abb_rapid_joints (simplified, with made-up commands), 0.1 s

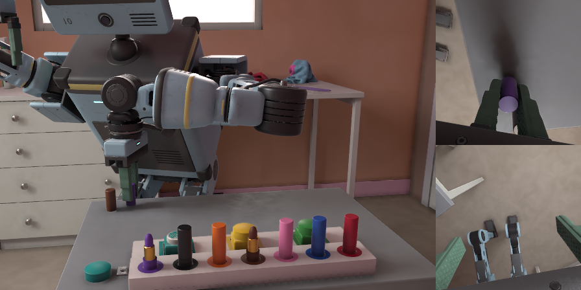R joints 163 35 -79 96 -57 114 -108, 455 -166 302, 0 0 -100, 0 -100 0, 110. L joints 129 37 -83 120 -87 96 -5, 456 132 31, 0 1 -100, 100 4 0, 19. Torso joints 191. Base. Camera 1221 516 346, -94 -24 -25, -25 97 -1
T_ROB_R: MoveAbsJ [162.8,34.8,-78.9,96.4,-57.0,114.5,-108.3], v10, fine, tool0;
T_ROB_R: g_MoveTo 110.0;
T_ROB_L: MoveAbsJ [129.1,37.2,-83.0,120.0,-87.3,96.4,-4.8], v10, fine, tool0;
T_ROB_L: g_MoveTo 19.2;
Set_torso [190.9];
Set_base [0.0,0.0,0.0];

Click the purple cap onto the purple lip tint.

T_ROB_R: MoveAbsJ [162.8,34.7,-78.9,96.3,-57.0,114.5,-108.3], v10, fine, tool0;
T_ROB_L: MoveAbsJ [131.2,38.0,-81.0,115.2,-84.9,98.7,-10.1], v200, fine, tool0;
T_ROB_L: g_MoveTo 0.0;
